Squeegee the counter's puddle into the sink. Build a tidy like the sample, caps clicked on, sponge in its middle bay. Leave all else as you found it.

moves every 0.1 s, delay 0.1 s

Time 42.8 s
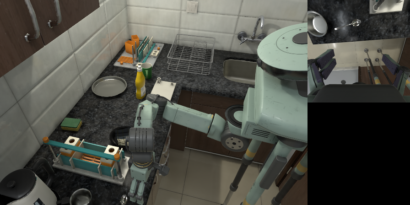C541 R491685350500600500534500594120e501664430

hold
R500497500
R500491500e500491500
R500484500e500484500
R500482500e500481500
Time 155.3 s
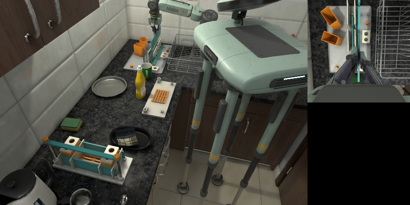C541 R505669632507595531597501475004e584629591

R508517438e516509505
R507517438e510503501
R505517436499501500500e505499499
R503516438e498498499
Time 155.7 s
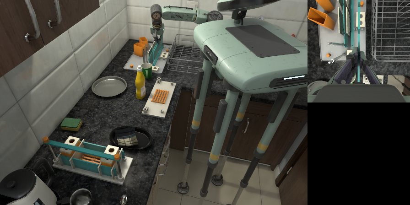C541 R508675607507595531597501475004e593631592

R501516437e492497499
R500516437e486496498
R499516437498501500500e481495497
R496516438
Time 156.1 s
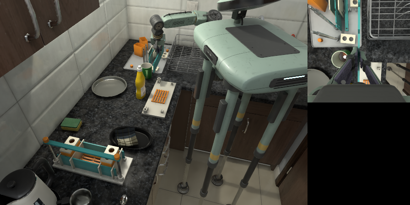C541 R509682582508595531597501475004e590629592

R494516437e463509502
R491517437e455512501
R489517438
R488516438
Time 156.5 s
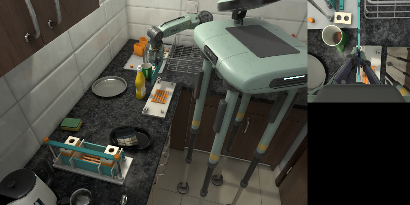C541 R506688556508595530597500474004e577630591

R487515440499501500500
R487516445
R488517452
R492518467
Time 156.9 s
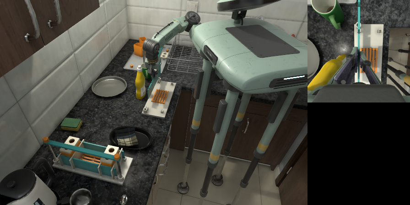C541 R501695533508595530596500473004e556629584

R496519481
R499513493
hold
R500500500500500500500
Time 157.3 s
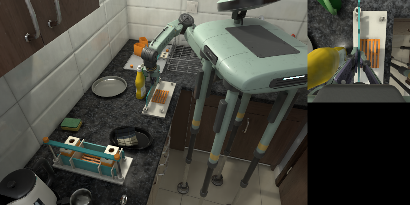C541 R499701526508595530596500473004e546631580

hold
hold
R499500499498500501500e503499501
R499502499496499501500e505501503
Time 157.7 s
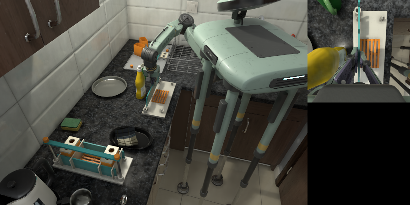C541 R499701526508595530596500473004e546631580

R499504499
R500506500
R500505501
R501502504
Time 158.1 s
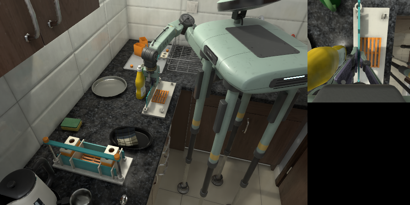C541 R499703525507596527597500474004e547631581

R502501505
R501502503501500500500
R500504500502500500500
R500506500
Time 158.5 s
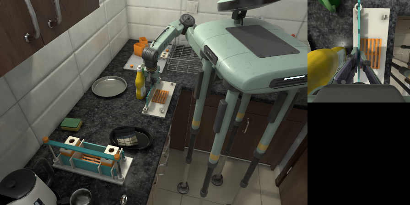C541 R499704526507596527596500474004e548632582

R500506499502500499500
R500506499
R499505499
R500505499
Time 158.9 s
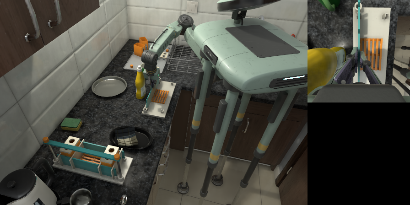C541 R499706526508595529596500474004e546632581

hold
hold
hold
R500500500500500500510
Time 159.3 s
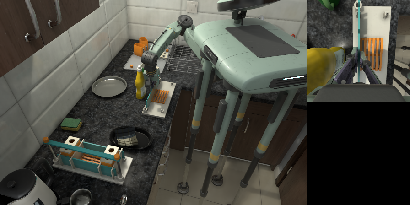C541 R499707526508595529596500474004e545633581

R500500500500500500508
hold
hold
hold
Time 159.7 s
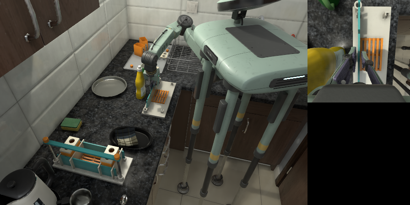C541 R499707526508595530596500474014e545633581

hold
R500498500
R500487500
R500474501
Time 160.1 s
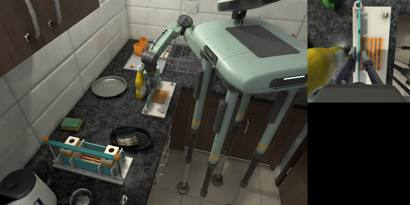C541 R499707526508595529596500474014e545633581

R500459504
R500451511
R500452527499500499500
R501463543498500498500
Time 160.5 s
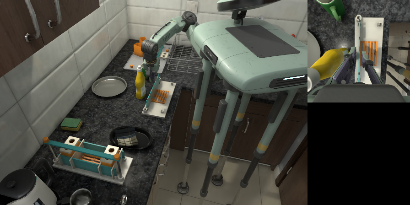C541 R499689529508595529597500474014e550627581

R502481556499500499500e539504519
R502496562499500501500e541511521
R502505564499500502500e540516521
R501509563e535518518
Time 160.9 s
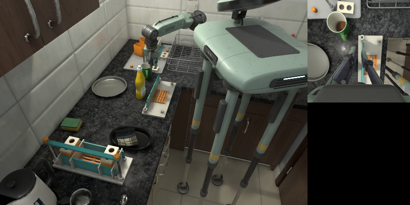C541 R500683551508596526597499474014e565629588

R501511564500500501500e532519515
R502511563499499500500e528518512
R502510564e526516510
R502510564499500501500e522516508
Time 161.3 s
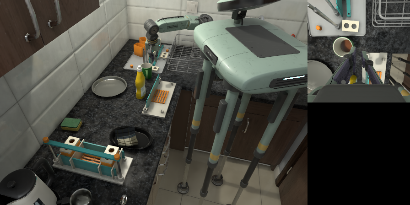C541 R501687581507597524597499474014e581638595

R501510563499500501500e518514506
R502510563e514514505
R502510564499499501500e510514505
R501511564e505513504
